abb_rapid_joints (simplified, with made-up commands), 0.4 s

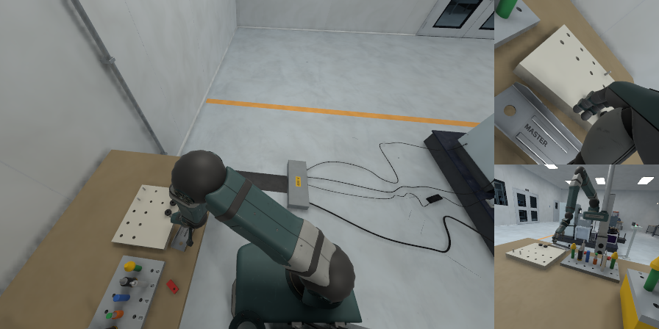R joints -63 53 117 -27 -12, 283 456 65, 12 -4 -99, 30 95 0, 88, tips 15 -5 124, 24 99 126, 6 98 126. Torso joints 776. Base. Head 0 54. Camera 13 173 898, 59 0 -81, 0 -100 0
MoveAbsJ [-63.1,52.5,116.8,-26.8,-12.1], v10, fine, tool0;
g_MoveTo 88.0;
Set_thumb [15.3,-4.6,124.0];
Set_index [24.2,98.5,125.7];
Set_middle [5.9,98.2,125.7];
Set_torso [775.5];
Set_base [0.0,0.0,0.0];
Set_head [0.0,53.9];

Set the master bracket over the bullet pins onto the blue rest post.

MoveAbsJ [-63.1,53.8,116.0,-27.2,-12.0], v20, fine, tool0;
g_MoveTo 88.4;
Set_thumb [15.4,-4.6,124.0];
Set_index [24.1,97.9,125.4];
Set_middle [5.9,98.4,125.7];
Set_base [-0.1,0.0,0.0];
